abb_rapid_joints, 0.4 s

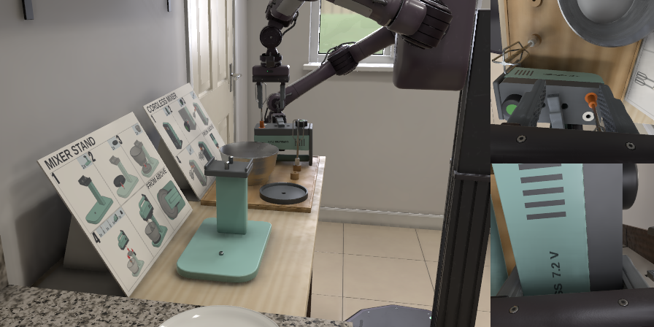R joints 59 22 -94 41 -58 82 92, 480 -34 102, -31 95 0, 3 1 100, 70. L joints 113 12 -116 89 -69 24 83, 500 32 223, -2 -1 -100, 99 12 -2, 56. Torso joints 840. Base. Camera 137 1543 530, 27 -91 -31, -96 -28 0
T_ROB_R: MoveAbsJ [58.7,21.6,-93.5,41.0,-58.2,82.5,91.6], vmax, fine, tool0;
T_ROB_R: g_MoveTo 70.1;
T_ROB_L: MoveAbsJ [112.9,12.4,-116.2,88.9,-68.8,23.6,82.8], vmax, fine, tool0;
T_ROB_L: g_MoveTo 56.5;
Set_torso [839.7];
Set_base [0.0,0.0,0.0];

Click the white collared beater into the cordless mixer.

T_ROB_R: MoveAbsJ [58.6,21.6,-93.3,41.0,-58.2,82.0,91.5], vmax, fine, tool0;
T_ROB_R: g_MoveTo 60.3;
T_ROB_L: MoveAbsJ [113.7,17.7,-113.5,107.7,-67.7,16.6,94.6], vmax, fine, tool0;
Set_torso [838.8];
Set_base [-0.1,0.0,0.0];
